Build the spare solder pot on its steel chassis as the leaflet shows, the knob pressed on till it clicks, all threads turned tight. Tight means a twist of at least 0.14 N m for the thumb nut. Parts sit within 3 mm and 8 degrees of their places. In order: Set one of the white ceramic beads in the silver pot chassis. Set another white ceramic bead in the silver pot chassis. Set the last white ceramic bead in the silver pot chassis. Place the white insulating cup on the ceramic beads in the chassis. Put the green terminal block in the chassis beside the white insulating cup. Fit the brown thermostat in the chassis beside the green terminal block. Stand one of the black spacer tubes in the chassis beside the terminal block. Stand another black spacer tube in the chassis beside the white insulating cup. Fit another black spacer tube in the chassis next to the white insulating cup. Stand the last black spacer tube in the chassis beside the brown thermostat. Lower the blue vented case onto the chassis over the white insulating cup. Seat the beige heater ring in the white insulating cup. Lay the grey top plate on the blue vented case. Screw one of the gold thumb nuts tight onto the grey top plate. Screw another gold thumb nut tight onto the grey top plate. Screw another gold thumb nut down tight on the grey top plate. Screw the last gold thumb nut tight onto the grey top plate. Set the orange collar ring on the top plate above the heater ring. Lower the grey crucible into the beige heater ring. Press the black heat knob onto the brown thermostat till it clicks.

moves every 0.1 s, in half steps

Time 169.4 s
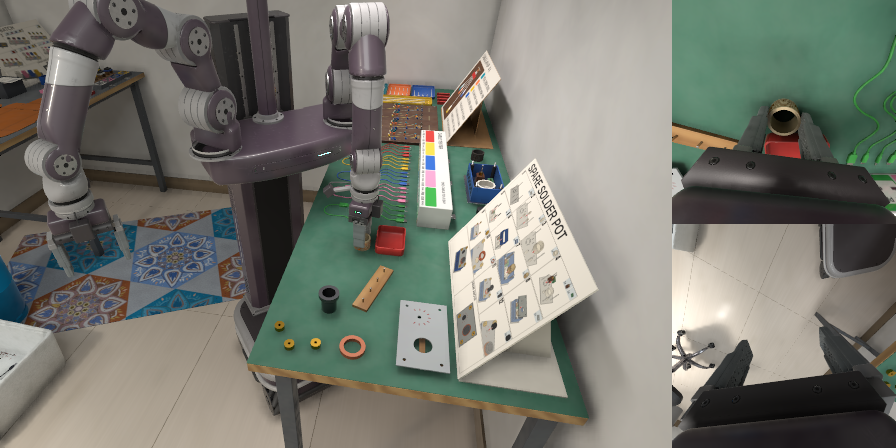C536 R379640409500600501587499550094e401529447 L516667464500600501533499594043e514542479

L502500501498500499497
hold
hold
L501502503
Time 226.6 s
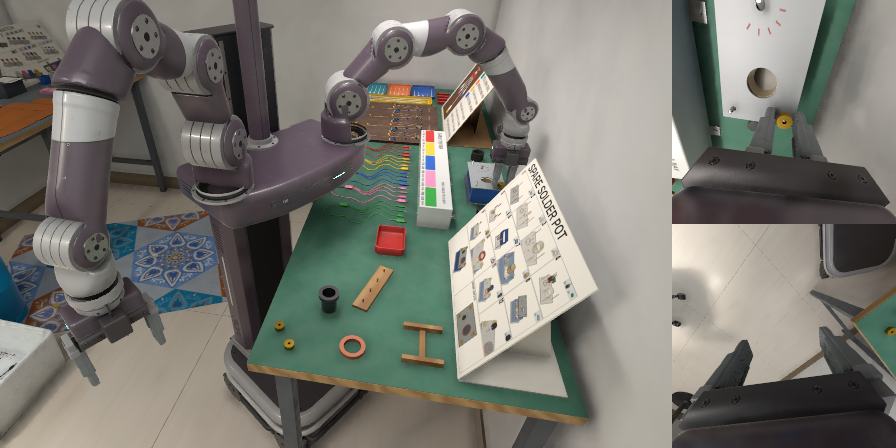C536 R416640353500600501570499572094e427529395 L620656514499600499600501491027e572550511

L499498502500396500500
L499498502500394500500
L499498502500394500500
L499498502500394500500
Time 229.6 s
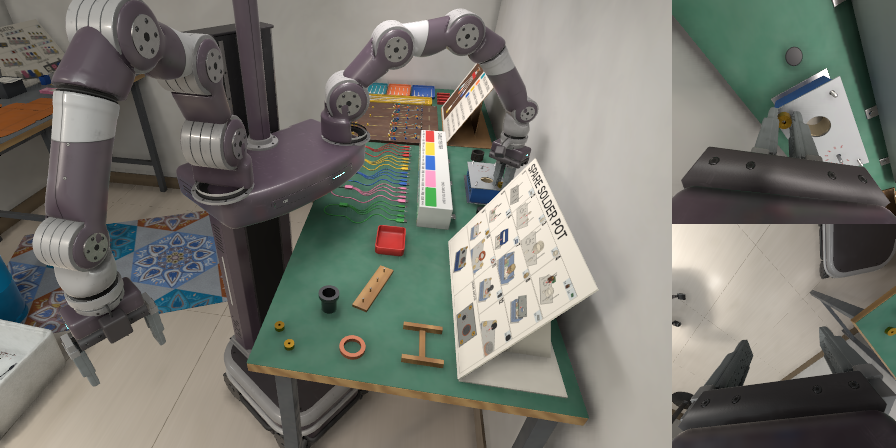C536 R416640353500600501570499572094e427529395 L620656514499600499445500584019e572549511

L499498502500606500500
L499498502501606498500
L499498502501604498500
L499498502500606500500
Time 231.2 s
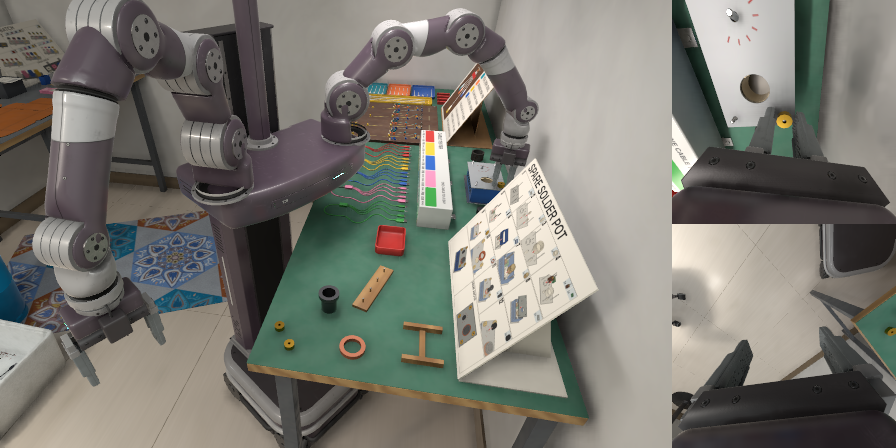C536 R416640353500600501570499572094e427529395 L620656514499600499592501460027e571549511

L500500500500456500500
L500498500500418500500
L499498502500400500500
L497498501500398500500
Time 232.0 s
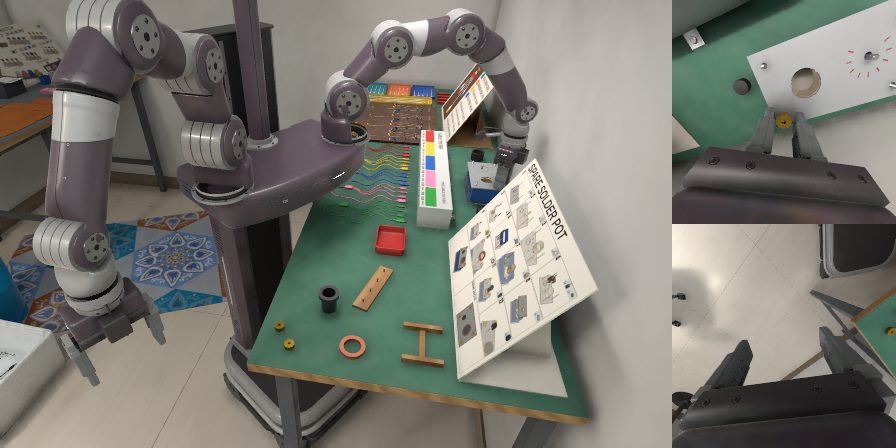C536 R416640353500600501570499572094e427529395 L620656514499600500557501582027e571549511

L497498501500396500500
L497498501500396500500
L500498500498398499500
L500500500498398499500
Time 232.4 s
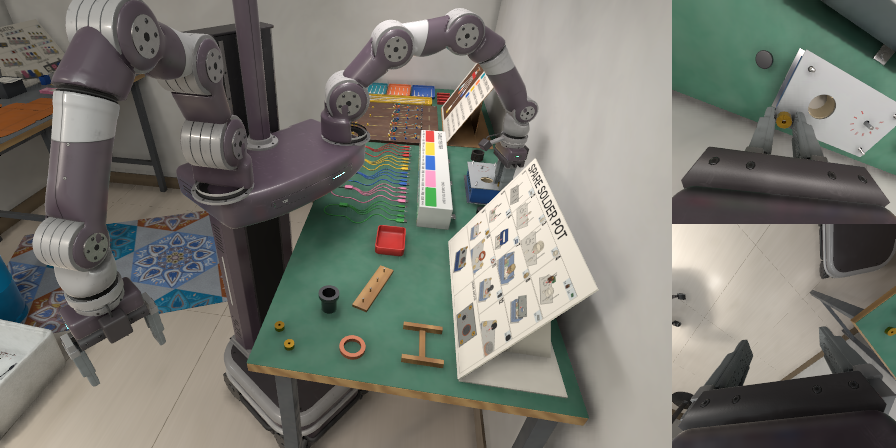C536 R416640353500600501570499572094e427529395 L620656514500600499482500598027e571549511

L499500502500396500500
L497498501499396502500
L497498501500396500500
L499498502500398500500
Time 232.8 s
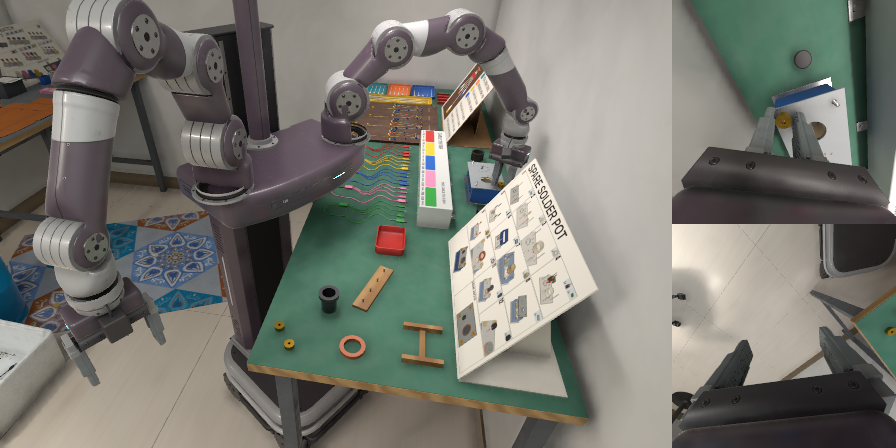C536 R416640353500600501570499572094e427529395 L620656514499600500418499557027e571549511

L499498502500398500500
L499498502500404500500
L500498500498440499500
L498498499498478499500
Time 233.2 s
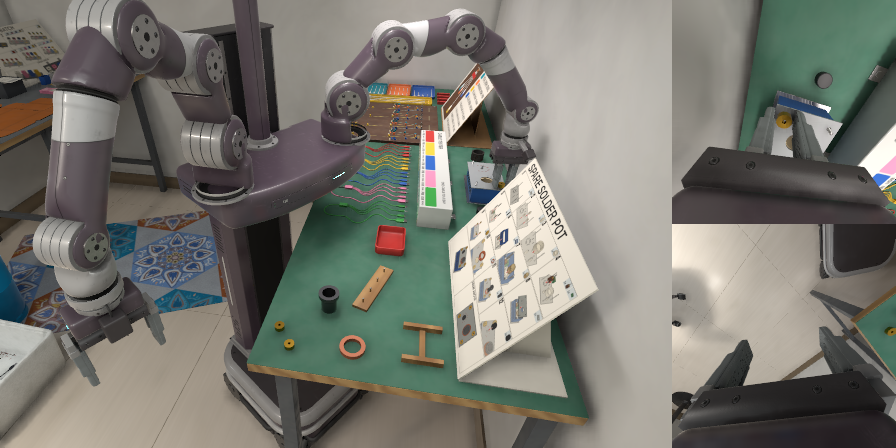C536 R416640353500600501570499572094e427529395 L620656514499600499400499505027e572549511

L497498501
L499498502500502500473
hold
hold
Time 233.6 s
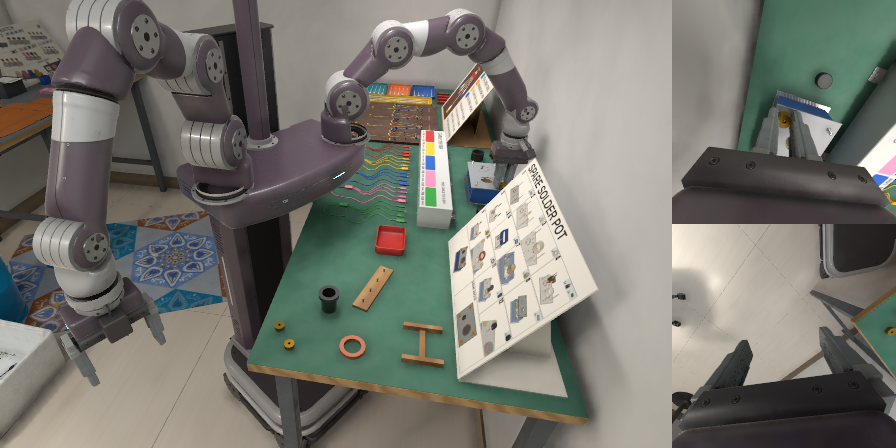C536 R416640353500600501570499572094e427529395 L620656514499600499400499505019e572549511

hold
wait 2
L497498501500544500500
L497498501500588500500
L497498501501604498500
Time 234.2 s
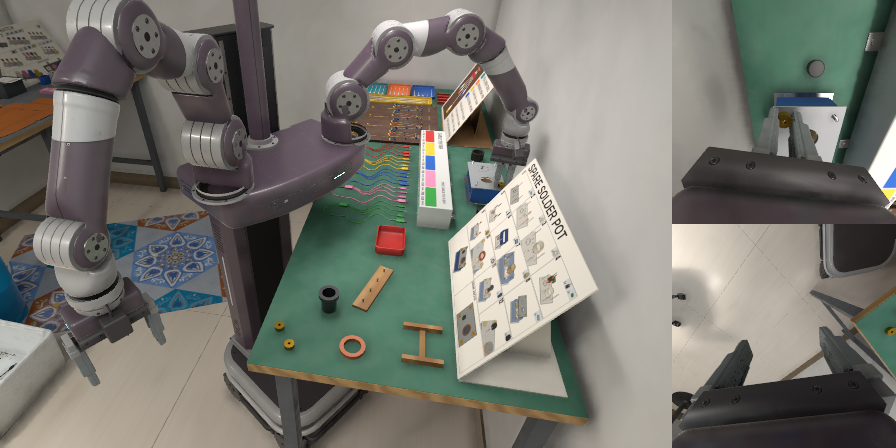C536 R416640353500600501570499572094e427529395 L620656514499600499411500545019e572549511

L497498501501604498500
L497498501500604500500
L497498501500604500500
L497498501500606500500
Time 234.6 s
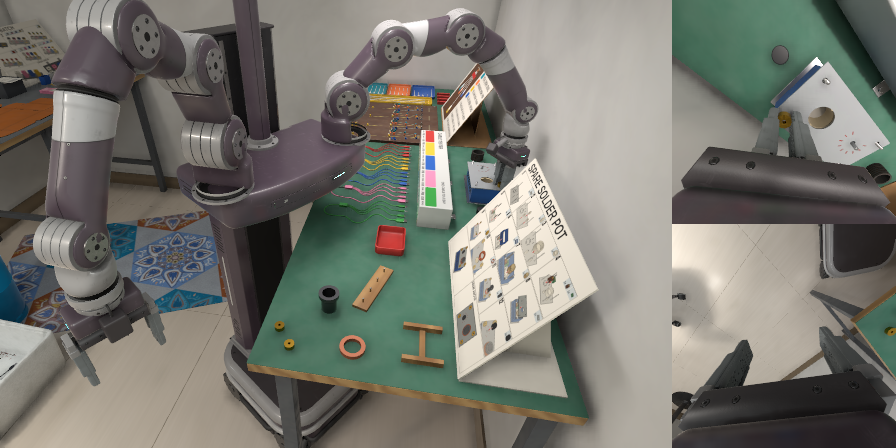C536 R416640353500600501570499572094e427529395 L620656514500600499470500595019e571549511

L497498501500606500500
L497498501500606500500
L497498501500606500500
L497498501500606500500
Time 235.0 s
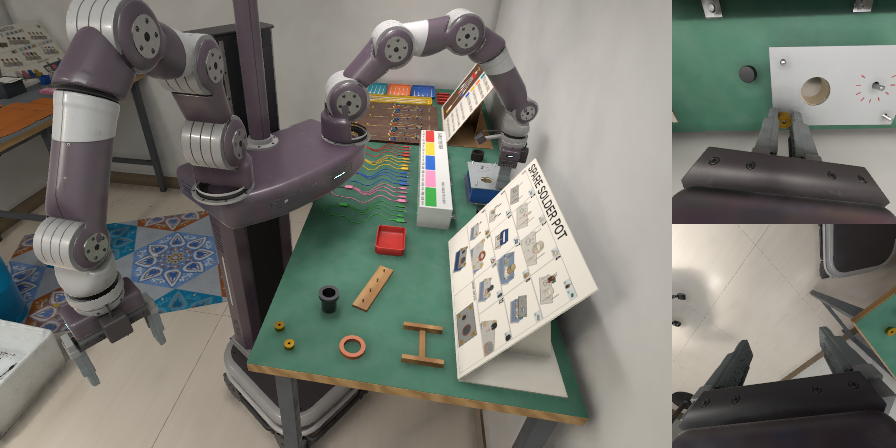C536 R416640353500600501570499572094e427529395 L620656514499600499547501588019e571549511

L499498502500606500500
L499498502501606498500
L500498500501600498500
L498498499500564500500
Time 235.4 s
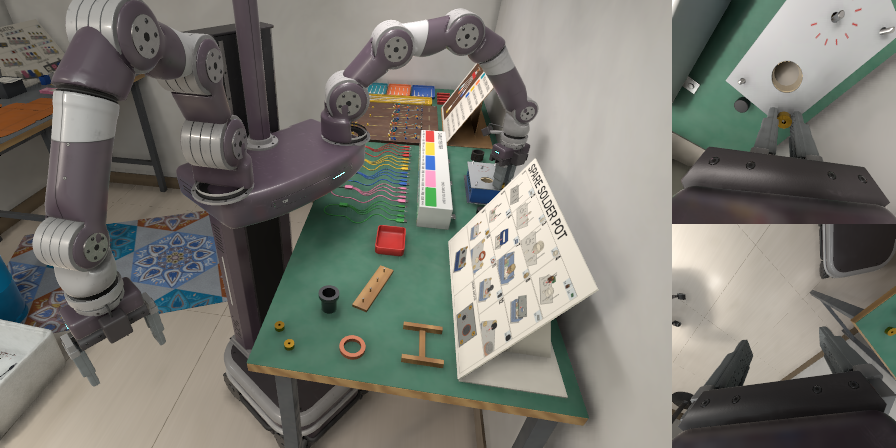C536 R416640353500600501570499572094e427529395 L620656514499600500594501535020e571549511

hold
hold
hold
L497498501500544500500
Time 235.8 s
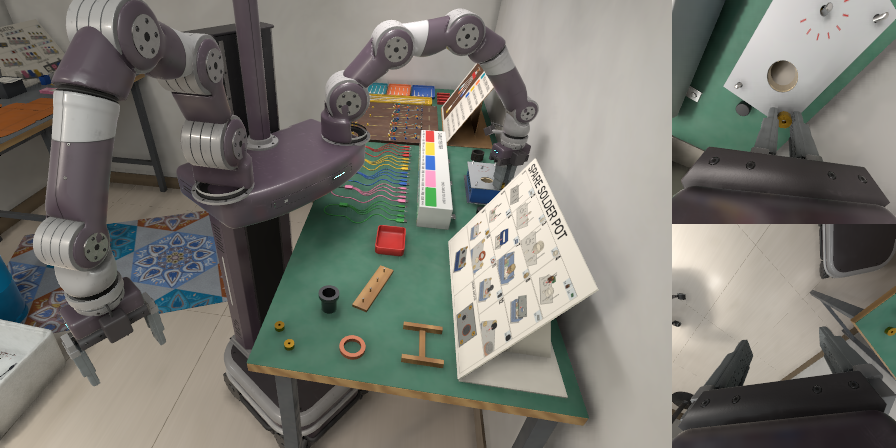C536 R416640353500600501570499572094e427529395 L620656514499600499596501527020e571549511

L497498501500580500500
L497498501500558500500
hold
L499498502498504499500
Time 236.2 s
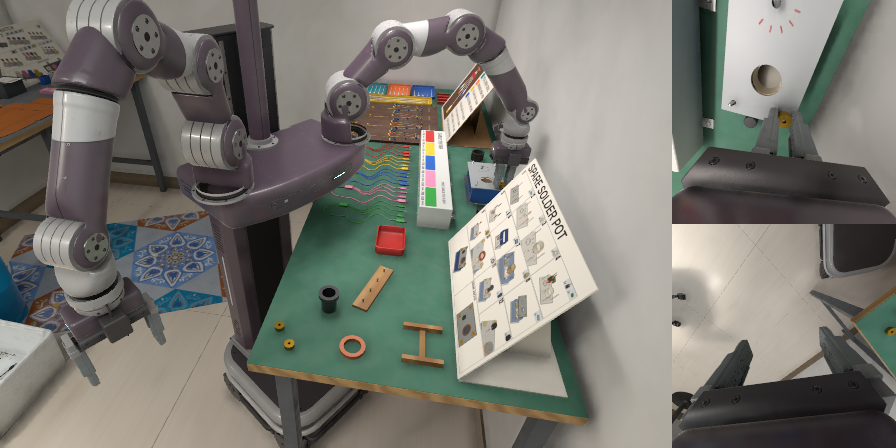C536 R416640353500600501570499572094e427529395 L620656514499600499600501493019e571549511

hold
hold
L499498502500500500510
hold
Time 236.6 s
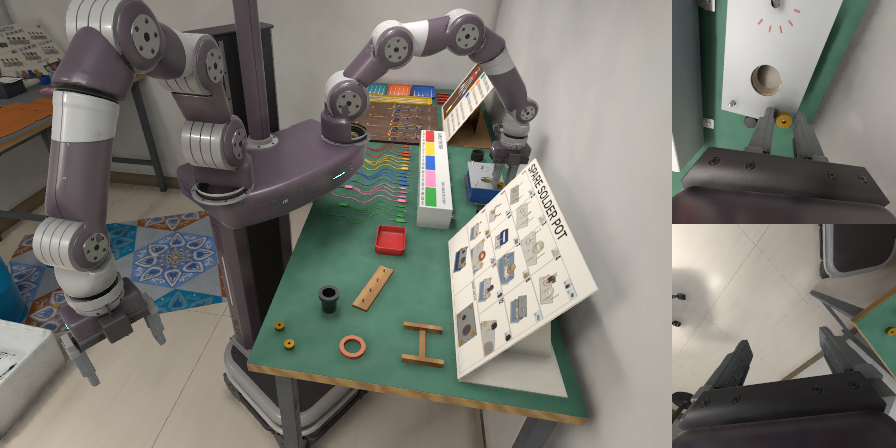C536 R416640353500600501570499572094e427529395 L620656514499600499600501493028e572549511

hold
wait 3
L495478504
L490460508500498500500
L480460516500486500500
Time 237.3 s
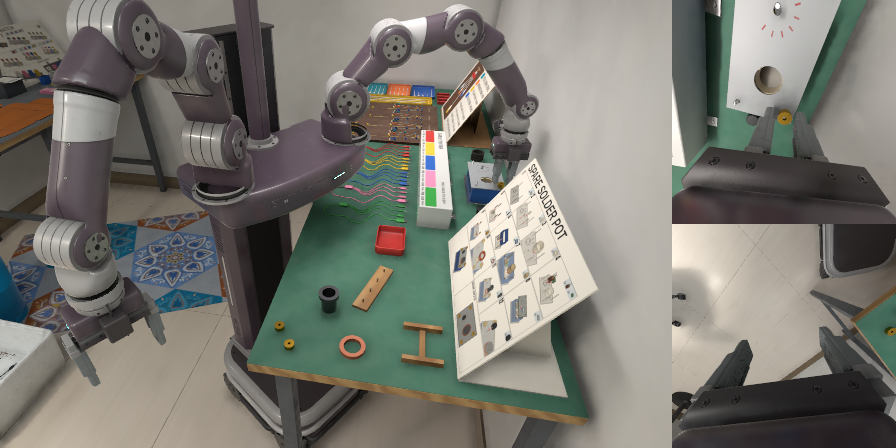C536 R416640353500600501570499572094e427529395 L620652515499600499600501493028e570546511

L472470525500474500500
L467484534500466500500
L462494538500462500500
L458498540500462500500
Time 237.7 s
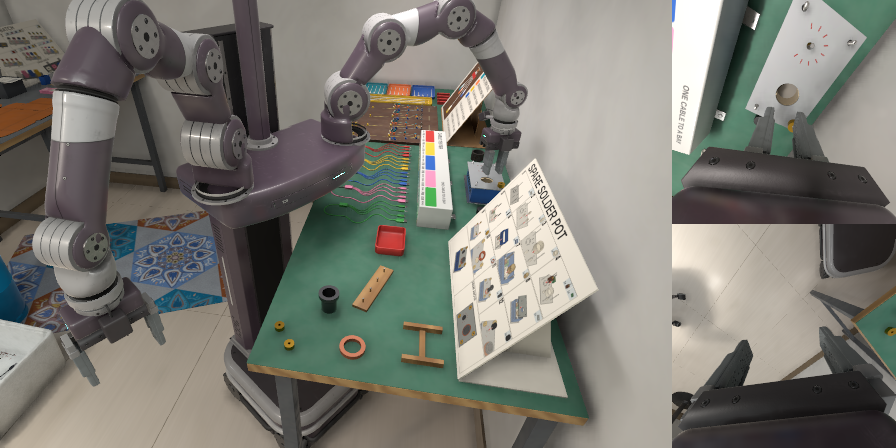C536 R416640353500600501570499572094e427529395 L613648521500600499598500517028e565541515

L457498542501462503500
L457498542501462503500
L458498540500462500500
L458498540500462500500
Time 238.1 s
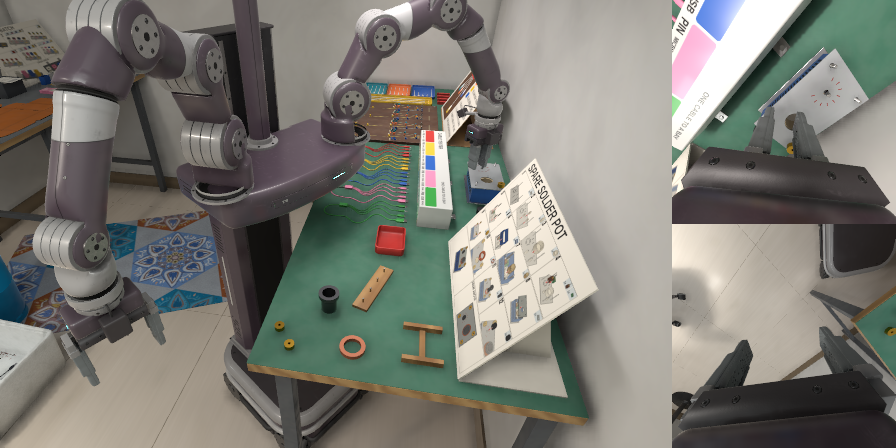C536 R416640353500600501570499572094e427529395 L604648530500600499589500545028e560537520

L458498540501462503500
L458500540501462503500
L458500540502462501500
L458498540500462500500
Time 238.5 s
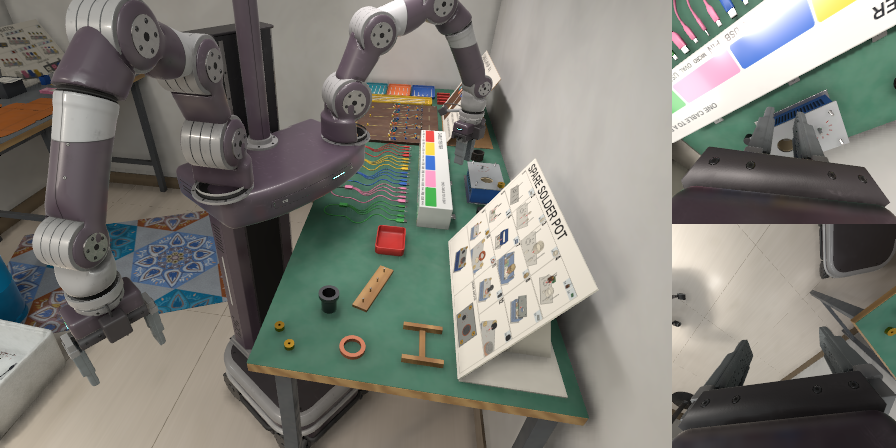C536 R416640353500600501570499572094e427529395 L595648539500600499573501569028e556535525

L460496541500462500500
L458498540502462501500
L458500540502462501500
L458500540501462503500
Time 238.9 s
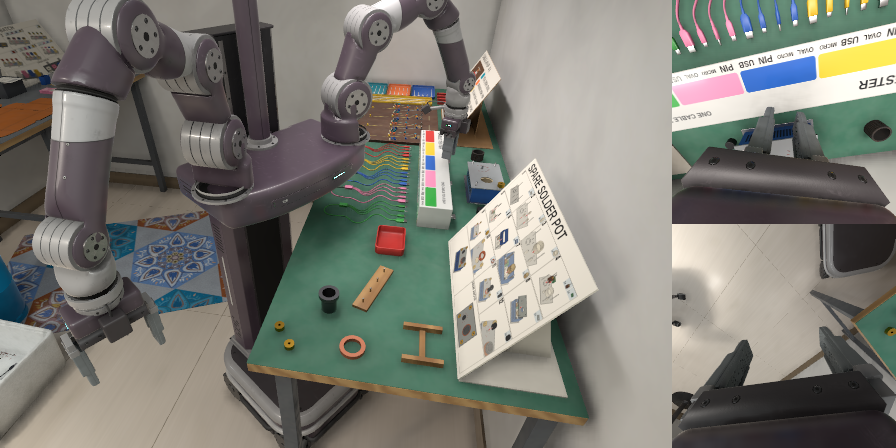C536 R416640353500600501570499572094e427529395 L586648547500600499550501587028e551533530

L460498541500462500500
L458498540500462500500
L458498540502462501500
L458498540502462501500
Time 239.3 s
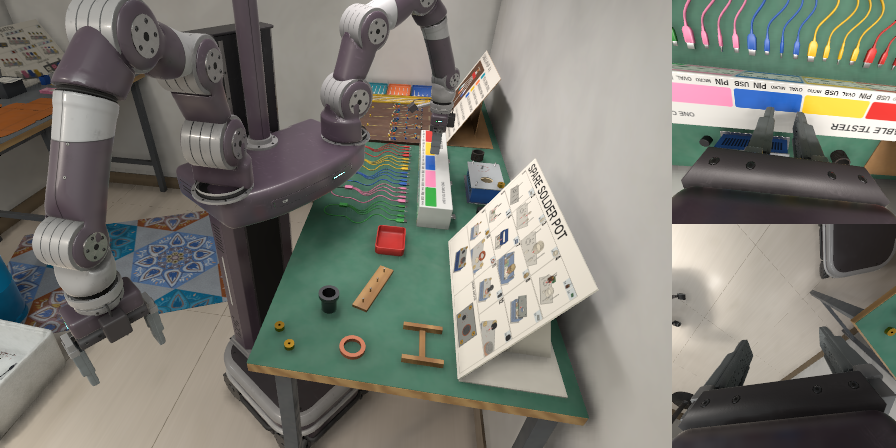C536 R416640353500600501570499572094e427529395 L578648556500600499522501597028e546532534

L458500540501462503500
L458500540499462502500
L460498541500462500500
L460498541502462501500
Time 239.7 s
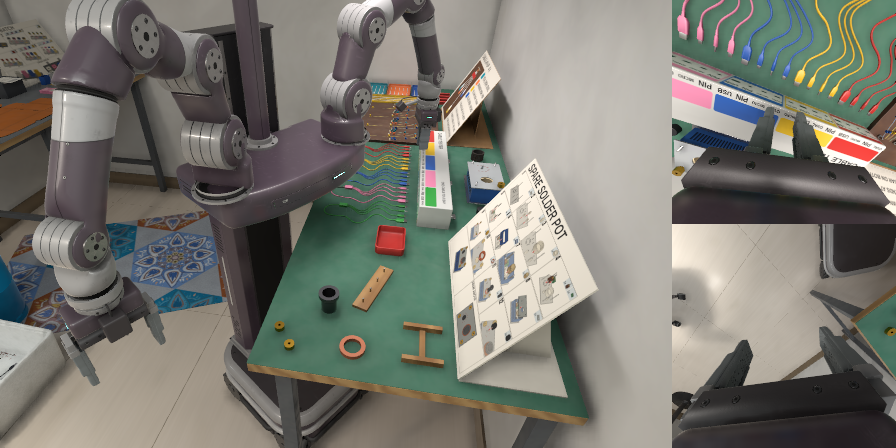C536 R416640353500600501570499572094e427529395 L569648565500600499493501600028e541531540

L458498540502462501500
L458500540502462501500
L458500540502462501503
L461498539500462500500
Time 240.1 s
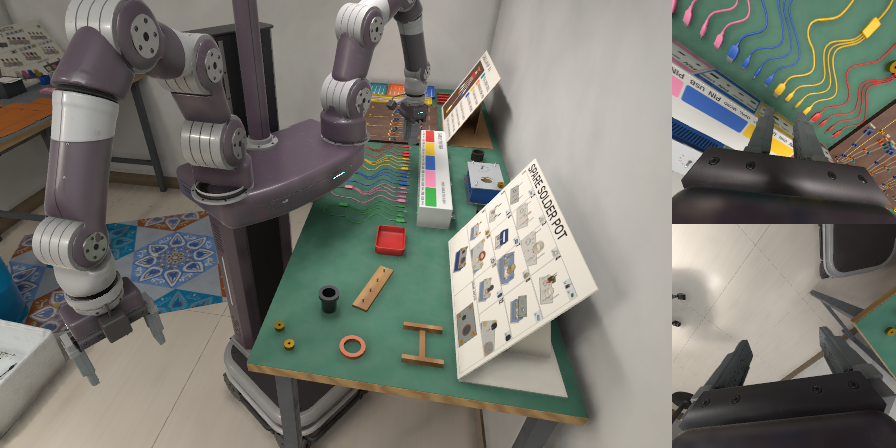C536 R416640353500600501570499572094e427529395 L560648573500600499465501594032e536531544

L460498541499462502500
L458498540501462503500
L459500538502462501500
L461500539502462501500
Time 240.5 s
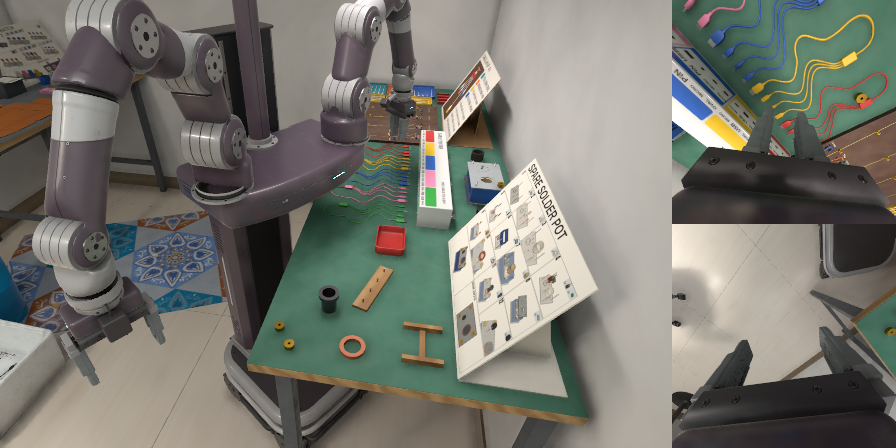C536 R416640353500600501570499572094e427529395 L551648582500600499439501579031e531532549

L460498541502462501500
L458498540500462500500
L459498538500462500503
L461498539502462501500
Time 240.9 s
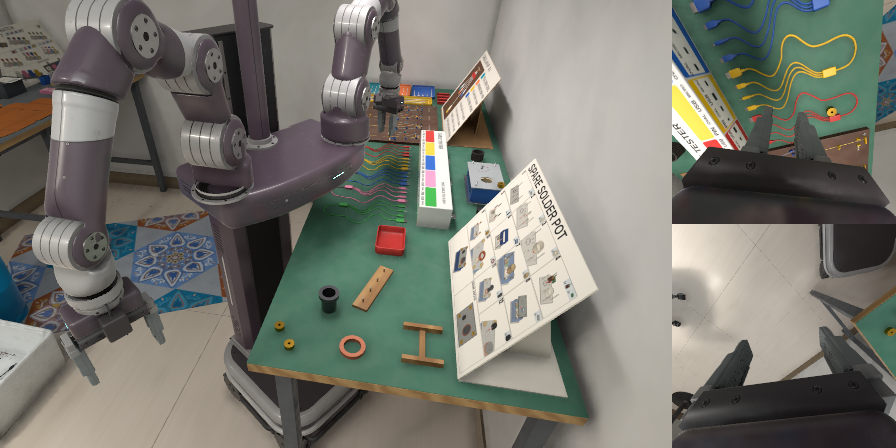C536 R416640353500600501570499572094e427529395 L542647591501600499419501558034e526533554

L459500538501462503500
L458498540502462501500
L461498539502462501500
L461498539502462501500
